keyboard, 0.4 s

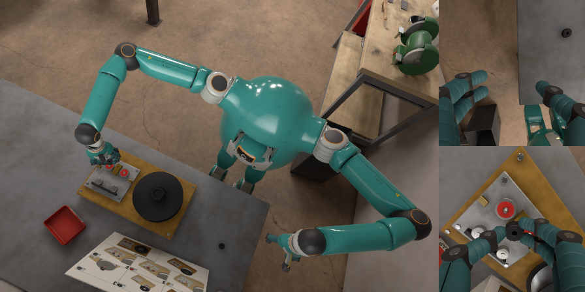R -317 957 366, 1 100 1, 89 -1 46, 15, tips 0 -15 145, 12 16 146, -12 17 146. L 344 888 45, -1 100 -1, -87 0 49, 62, tips 0 40 146, 12 -39 146, -12 -39 147. Base. Camera 1103, 13 89 43, 99 -14 0

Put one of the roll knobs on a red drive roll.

R> a12 f18 w3 q13 x15
